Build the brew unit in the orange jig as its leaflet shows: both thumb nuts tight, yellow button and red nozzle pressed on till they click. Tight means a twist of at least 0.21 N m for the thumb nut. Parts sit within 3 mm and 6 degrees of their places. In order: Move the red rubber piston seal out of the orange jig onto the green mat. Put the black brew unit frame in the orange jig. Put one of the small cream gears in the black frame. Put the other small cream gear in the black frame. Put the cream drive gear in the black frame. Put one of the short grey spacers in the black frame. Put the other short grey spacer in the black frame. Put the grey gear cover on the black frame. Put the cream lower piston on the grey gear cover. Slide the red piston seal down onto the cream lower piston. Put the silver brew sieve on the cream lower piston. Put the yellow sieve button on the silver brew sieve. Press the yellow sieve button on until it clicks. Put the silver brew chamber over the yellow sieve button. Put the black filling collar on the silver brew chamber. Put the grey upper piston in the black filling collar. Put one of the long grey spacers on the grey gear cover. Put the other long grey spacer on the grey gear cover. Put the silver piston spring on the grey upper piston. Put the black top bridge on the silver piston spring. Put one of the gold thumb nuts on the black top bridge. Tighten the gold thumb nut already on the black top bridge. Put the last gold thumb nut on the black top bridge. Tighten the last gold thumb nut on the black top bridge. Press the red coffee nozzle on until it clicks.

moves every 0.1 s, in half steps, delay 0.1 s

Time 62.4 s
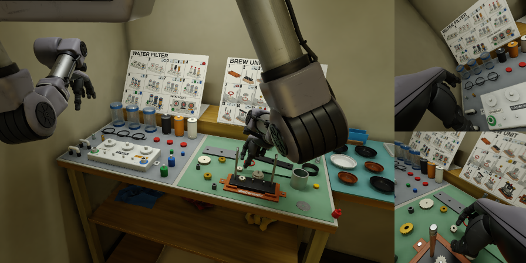C528 R545626433465594497507505600016t515524624i522568626m505543574r489541566l473538559e546544339 L400583464500600500497500400096t515512623i526395624m505394625r484394622l460398603e414554364

R515526543499486528500m500500501l500500501
R513532534498490521500r500500501l500500501
R505524517498494513500
hold
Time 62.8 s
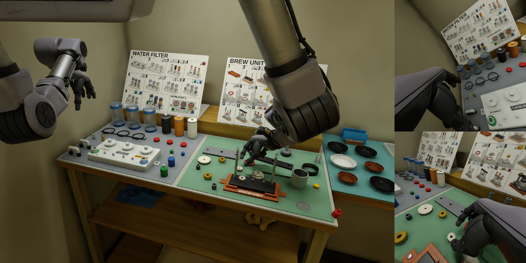C528 R547631441451587493497507600017t515524624i522569626m505543575r489540566l473537560e550545355 L399583464500600500497500400096t515512623i526395624m505394625r484394622l460398603e414554364

hold
R500500500
hold
hold
R489514500
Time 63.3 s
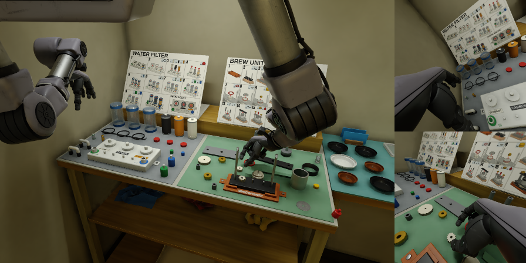C528 R547631440451587493497507600017t515524624i522569626m505543575r489540566l473537560e550545355 L399583464500600500497500400096t515512623i526395624m505394625r484394622l460398603e414554364

R480530499
R483534499
R494528500
R501518499
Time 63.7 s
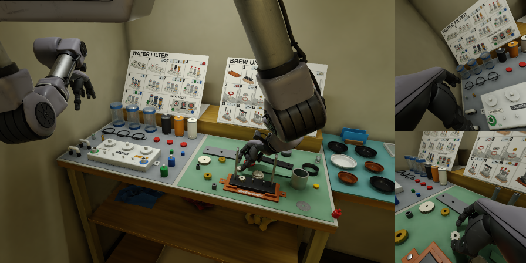C528 R544637440450586493497507600017t515524624i522569626m505543575r489540566l473537560e546547358 L399583464500600500497500400096t515512623i526395624m505394625r484394622l460398603e414554364

hold
R500502500
Rt500502500i500498500
Rt500505500i499495500
Rt500505500
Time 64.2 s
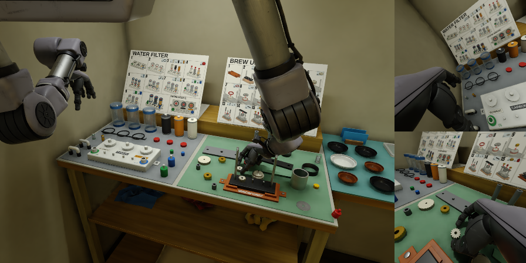C528 R544638440451587493497507600015t515525624i522568626m505543575r489540566l473537560e546547359 L399583464500600500497500400096t515512623i526395624m505394625r484394622l460398603e414554364

Rt500504500i499495500
Rt500504500i499495500
Rt500504500i500495500
Rt500502499i500497499l500500499
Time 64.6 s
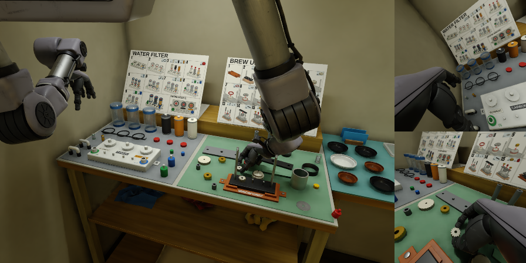C528 R544638440451587493497507600008t515530625i522562626m505543575r489540566l473537560e546547359 L400583464500600500497500400096t515512623i526395624m505394625r484394622l460398603e414554364

Rt501508498i499491497m500500498r500500498l500500498
Rt502514495i499485494m500500497r500500497l500500497
Rt502517495i499484494m500500497r500500497
Rt503517495i499484494m500500497r500500497l500500497
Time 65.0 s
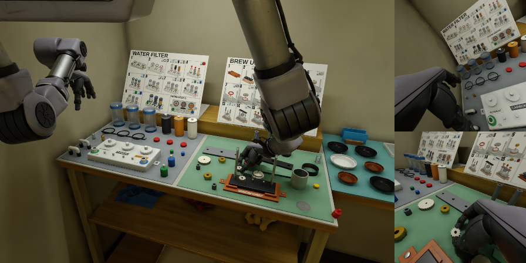C528 R544638440451587493497507600005t514531624i522560625m505543572r489540564l473537558e546547359 L399583464500600500497500400096t515512623i526395624m505394625r484394622l460398603e414554364

Rm500500497r500500497
Rm500500497r500500497l500500498
Rm500500497r500500497l500500498
hold
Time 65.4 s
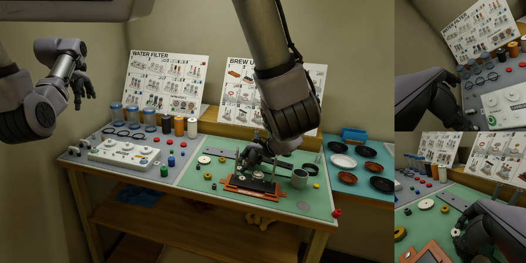C528 R544638440451587493497507600005t514532624i522560625m505543568r489540560l473537555e546547359 L400583464500600500497500400096t515512623i526395624m505394625r484394622l460398603e414554364

R500496500m500500497r500501497l500501498
R500476500
R500450500m500500497l500501498
R501424499m500501498r500501499l500501499
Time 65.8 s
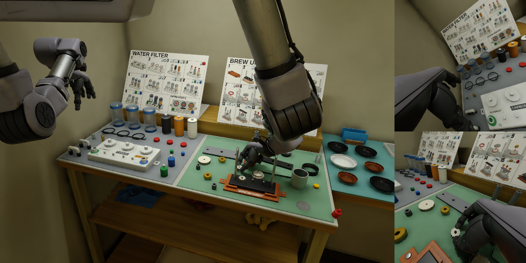C528 R544635440451587493497507600005t514532624i522560625m505544565r488541557l473538552e548546355 L399583464500600500497500400096t515512623i526395624m505394625r484394622l460398603e414554364

R501406499
R508398488
R515404475t504516495m500501499r500501499l500501499
R524412456
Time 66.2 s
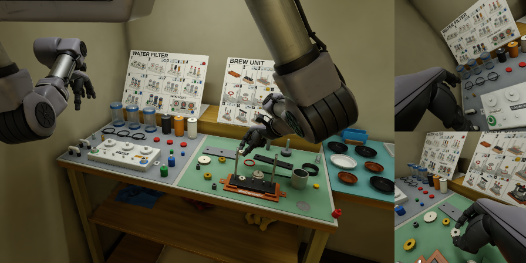C528 R545615438451587493498507600005t514532624i522560625m505544563r488542556l472539552e560536343 L399583464500600500497500400096t515512623i526395624m505394625r484394622l460398603e414554364

R532424440
R540448425
R544472418
R543512425
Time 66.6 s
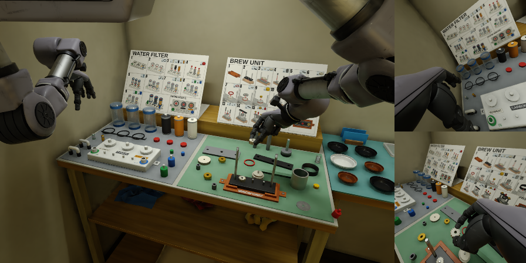C528 R553601424451587493497507600006t514532624i522560625m505545563r488543555l472540551e582508337 L400583464500600500497500400096t515512623i526395624m505394625r484394622l460398603e414554364

R539546434
R523562460
R511568485
R500568497
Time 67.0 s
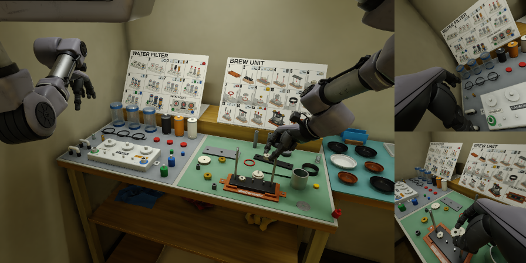C528 R559610413450587493498506600006t514532624i522560625m505545563r488543555l472540551e578513335 L400583464500600500497500400096t515512623i526395624m505394625r484394622l460398603e414554364

R499566499
R501560499
R501554499
R500532500
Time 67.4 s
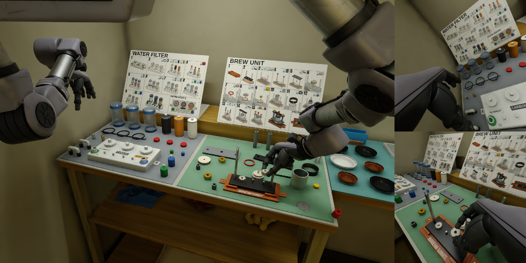C528 R559624413450586493497507600006t514532624i522560625m505545563r488543555l472540551e568527336 L399583464500600500497500400096t515512623i526395624m505394625r484394622l460398603e414554364

hold
R503500500
hold
R500502500
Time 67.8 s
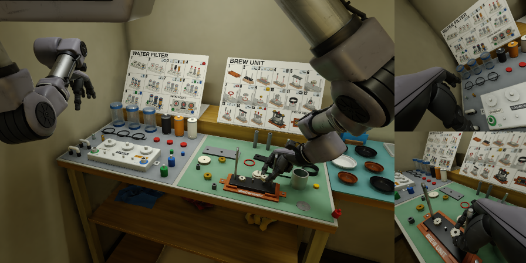C528 R559627413451587493497507600006t514532624i522560625m505545563r488543555l472540551e566528337 L400583464500600500497500400096t515512623i526395624m505394625r484394622l460398603e414554364

R501506499499500499500t505516495
R501512499
R500514500
R500512500
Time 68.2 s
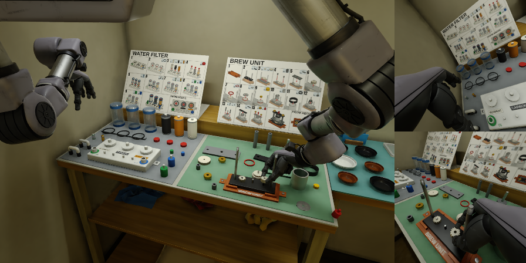C528 R559629413451587492497507600006t515532624i522560625m505545563r488543555l472540551e565530338 L399583464500600500497500400096t515512623i526395624m505394625r484394622l460398603e414554364

hold
R500502500
hold
hold
R500508500
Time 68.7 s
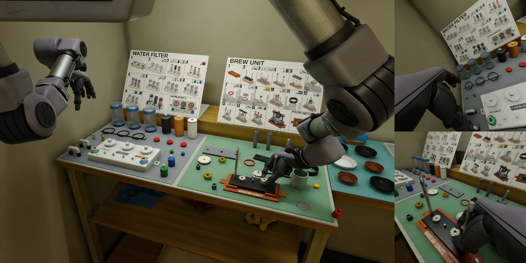C528 R560630413451587492497507600006t515532624i522560625m505545563r488543555l472540551e565531338 L399583464500600500497500400096t515512623i526395624m505394625r484394622l460398603e414554364

R500516500
R500514500
R501508501t502513496i499487495
Rt501504499i500496499
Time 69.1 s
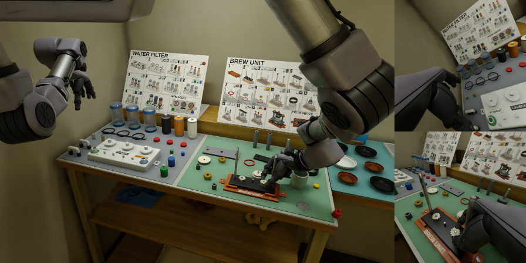C528 R560633413451587492497507600006t515532624i522560625m505545563r488543555l472540551e563533340 L399583464500600500497500400096t515512623i526395624m505394625r484394622l460398603e414554364

R500502500t500499500i500501500
hold
Ri500501500
Rt500499500
Rt500497500i500503500
Rt500493500i500507500m500499503r500499503l500499502
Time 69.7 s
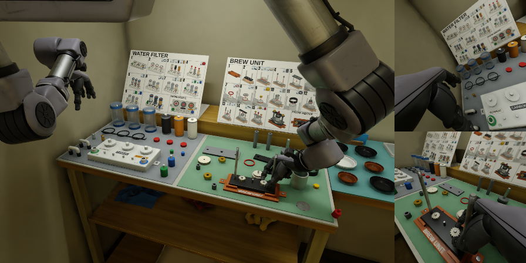C528 R560633413451587492497507600010t515529624i522563626m505545563r488543555l472540551e563533340 L400583464500600500497500400096t515512623i526395624m505394625r484394622l460398603e414554364

Rt500491500i501510500m500498507r500498506l501498505
Rt500494500i501507500m500498507r500497507l501498505
Rm500500506r500499506l500499505
Rm500500505r500500504l500500504
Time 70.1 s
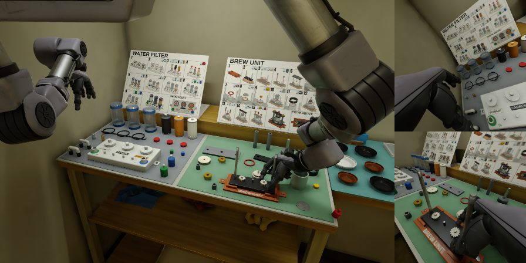C528 R560633413451587492497507600022t515521624i523572626m505543570r489540562l473538556e563533340 L399583464500600500497500400096t515512623i526395624m505394625r484394622l460398603e414554364

Rr500500503
Rm500500502
hold
hold
R500468500
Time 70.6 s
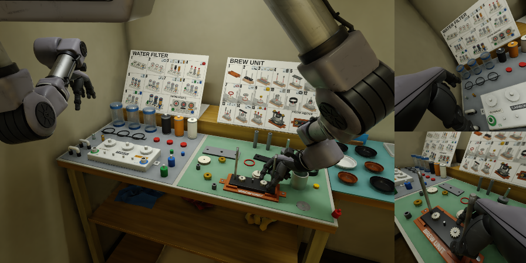C528 R560633413451587492497507600023t515520624i523572626m505543574r489540566l473538559e563533340 L399583464500600500497500400096t515512623i526395624m505394625r484394622l460398603e414554364

R501434499
R504414499
R499402501501500499500
R493400507501498499500
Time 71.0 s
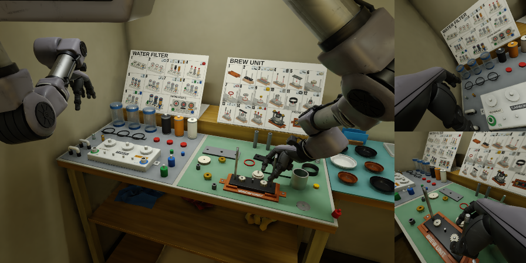C528 R560618413452587492498507600023t515520624i523572626m505543574r489540566l473538559e575516334 L399583464500600500497500400096t515512623i526395624m505394625r484394622l460398603e414554364

R484408512502496496500t500498500i500502500
R468436524503492492500t500495500i500505500
R455464534503488489500t500492500i501508500
R452480539505488487500t500491500i501508500
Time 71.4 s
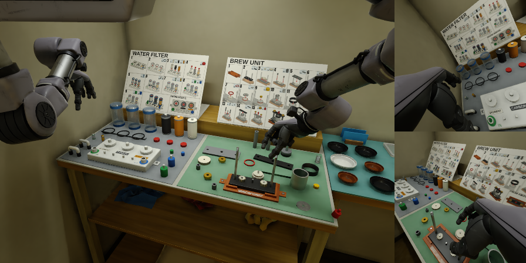C528 R556602416457590491493506600028t515517624i523576626m505543574r489540566l473538559e582505335 L400583464500600500497500400096t515512623i526395624m505394625r484394622l460398603e414554364

R449484547508486482500t500494500
R437488558508484476500
R425500566510482472500
R425514566510480472500
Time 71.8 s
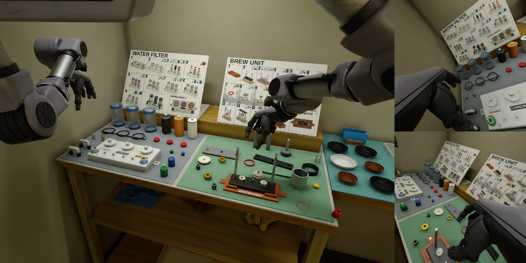C528 R542600429475597492481503598038t515510624i524583626m505543574r489540566l473538559e564528332 L399583464500600500497500400096t515512623i526395624m505394625r484394622l460398603e414554364

R427532565511480474500
R431546561512482475500
R436558554511482476500
R438566551509484478500
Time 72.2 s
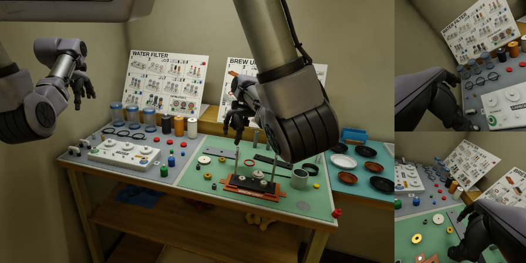C528 R529607441492600498469500595038t515510624i524583626m505543574r489540566l473538559e530551342 L399583464500600500497500400096t515512623i526395624m505394625r484394622l460398603e414554364

R440570550511484479500
R443570547511484479500
R450570540509486483500
R461566531508490488500
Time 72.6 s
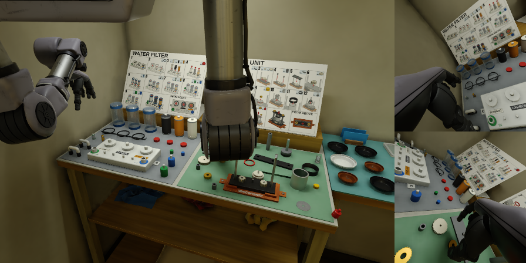C528 R517623452507600505457499590038t515510624i524583626m505543574r489540566l473538559e509556354 L399583464500600500497500400096t515512623i526395624m505394625r484394622l460398603e414554364

R478546518506496492500
hold
hold
R503500500500500500500
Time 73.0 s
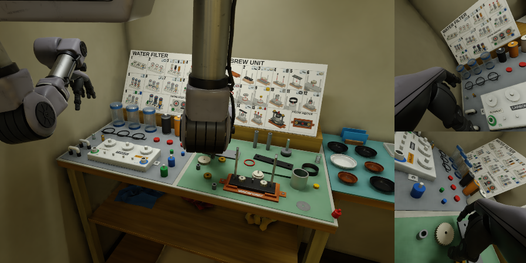C528 R513630456511599508454498589038t515510624i524583626m505543574r489540566l473538559e506556357 L399583464500600500497500400096t515512623i526395624m505394625r484394622l460398603e414554364

hold
R499504499
R490516493
R483530491
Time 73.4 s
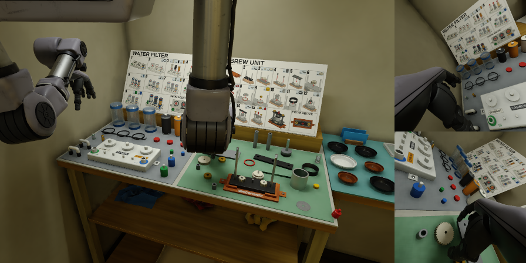C528 R513631456511599508454498589038t515510624i524583626m505543574r489540566l473538559e505556357 L400583464500600500497500400096t515512623i526395624m505394625r484394622l460398603e414554364

R486532494
R496528498
R500516500
R500506500
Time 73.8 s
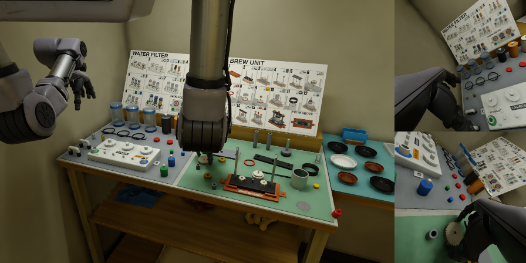C528 R510638454511599508454498589038t515510624i524583626m505543574r489540566l473538559e504556359 L399583464500600500497500400096t515512623i526395624m505394625r484394622l460398603e414554364

R500502500
hold
hold
Rt500504500i500498500
Rt500507500i499495500
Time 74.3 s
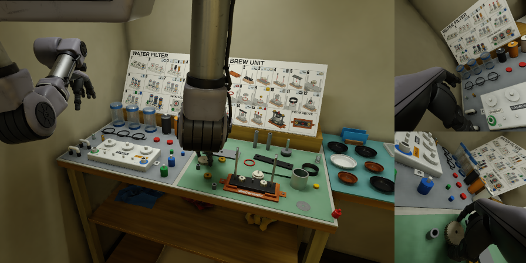C528 R510638454511599508454498589037t515511624i524582626m505543574r489540566l473538559e504556359 L399583464500600500497500400096t515512623i526395624m505394625r484394622l460398603e414554364

Rt500506500
Ri500495500
Rt500503500i499495500
Ri499495500
Rt500499500i499494500
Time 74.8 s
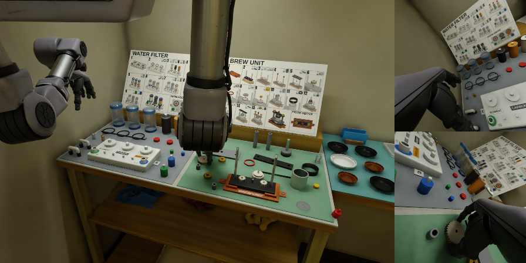C528 R510638455511599508454498589029t515516624i523577626m505543574r489540566l473538559e504556359 L399583464500600500497500400096t515512623i526395624m505394625r484394622l460398603e414554364

Rt500505499i499494499
Rt501514498i499487497m500500497r500500497l500500498
Rt502522496i499480495
Rt502521496m500500497r500500497l500500497
Rt503522495i498478494m500500497r500500497
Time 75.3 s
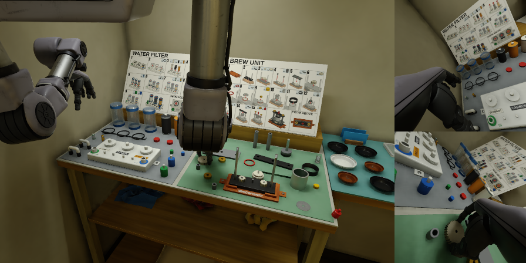C528 R510638454511599508454498589026t514518624i523575625m505543571r489540563l473538557e504556359 L399583464500600500497500400096t515512623i526395624m505394625r484394622l460398603e414554364

Rm500500497l500500498
Rm500500497r500500497l500500498
Rm500500497r500501497l500500498
R503496500
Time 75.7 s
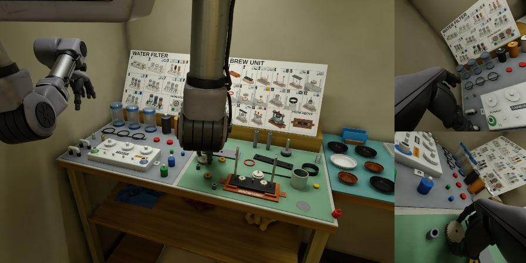C528 R510638454511599508454498589025t513519624i523575625m505543568r489540560l473538554e504556359 L399583464500600500497500400096t515512623i526395624m505394625r484394622l460398603e414554364

R511482503500502500500t505521495m500500497r500501498l500501498
R525464510500508500500
R549454520500514500500m500501498r500501498l500501498
R571452527500520500500
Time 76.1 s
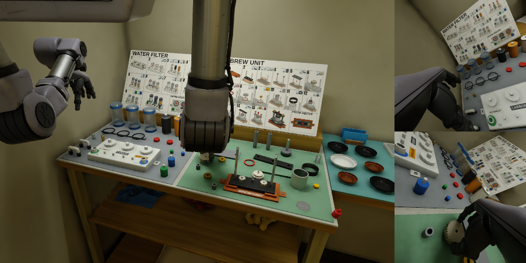C528 R514633456511599507458498591025t514519624i523575625m505544564r488542557l473539552e507556358 L399583464500600500497500400096t515512623i526395624m505394625r484394622l460398603e414554364

R584450523500524500500
R585452509500526500500m500501499r500501499l500501499
R579466476500526500500
R569480445500526500500
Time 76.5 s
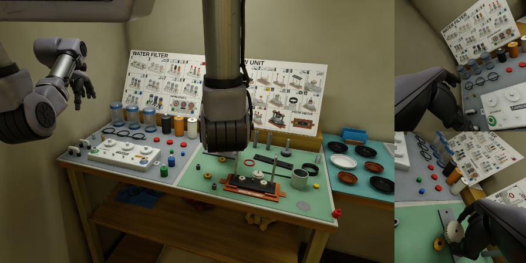C528 R532622459512599505475498597026t514519624i523575625m505545563r488543556l472540551e519555355 L400583464500600500497500400096t515512623i526395624m505394625r484394622l460398603e414554364

R551494420499522499500
R535502411501518499500
R528508406501516499500
R528510403500514500500
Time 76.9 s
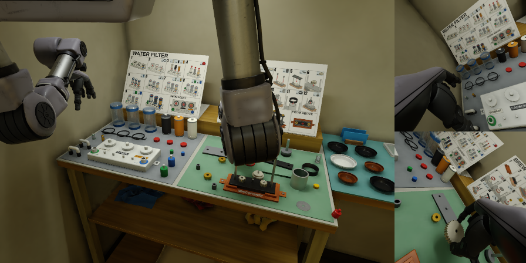C528 R543621441513599504491498600026t514519624i523575625m505545563r488543555l472540550e526550337 L399583464500600500497500400096t515512623i526395624m505394625r484394622l460398603e414554364

R528510403500514500500
R526512408499514499500
R520522422500512500500
R515526448500508500500
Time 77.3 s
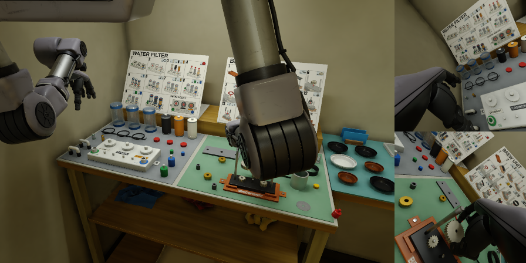C528 R549624421514599502502498600026t514519624i523575625m505545563r488543555l472540550e530543322 L400583464500600500497500400096t515512623i526395624m505394625r484394622l460398603e414554364

R508518473
hold
hold
hold
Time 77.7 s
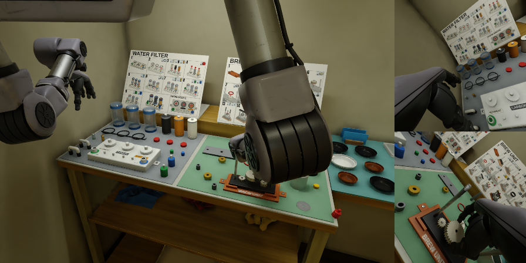C528 R550627415514599501504498600026t514519624i523575625m505545563r488543555l472540550e530542320 L399583464500600500497500400096t515512623i526395624m505394625r484394622l460398603e414554364

R500506500500502500500
R500514500
R500514500
R500510500
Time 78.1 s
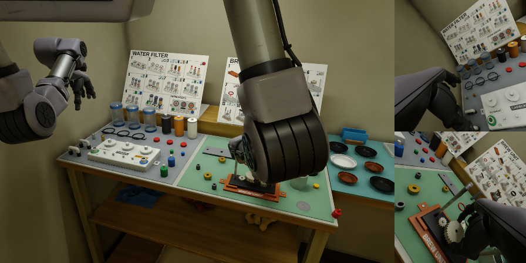C528 R550629416514599501505498600026t514519624i523575625m505545563r488543555l472540550e530543321 L399583464500600500497500400096t515512623i526395624m505394625r484394622l460398603e414554364

R501508499
hold
hold
R500504497
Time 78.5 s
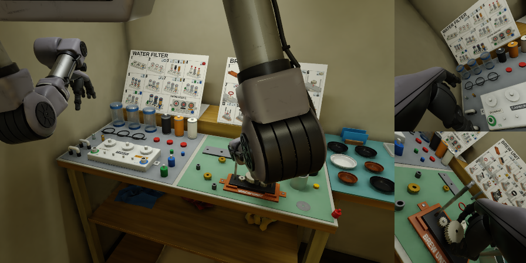C528 R550629416514599502505498600026t514518624i523574625m505545563r488543555l472540550e529543321 L400583464500600500497500400096t515512623i526395624m505394625r484394622l460398603e414554364

R500502497
R500502500
R499502499
hold
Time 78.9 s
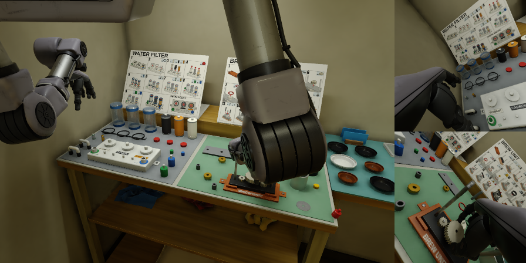C528 R550629416514599501505498600027t514518624i523574625m505545563r488543555l472540550e529543321 L400583464500600500497500400096t515512623i526395624m505394625r484394622l460398603e414554364

hold
R499504496
R500504494
R502504496
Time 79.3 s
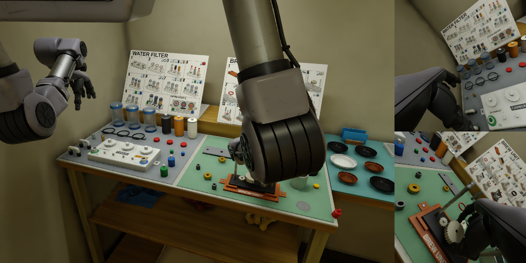C528 R550629416514599502505498600026t514518624i523574625m505545563r488543555l472540550e529543321 L400583464500600500497500400096t515512623i526395624m505394625r484394622l460398603e414554364

R503504497500500500500
hold
R501502499t505522496i498479495
R500502500
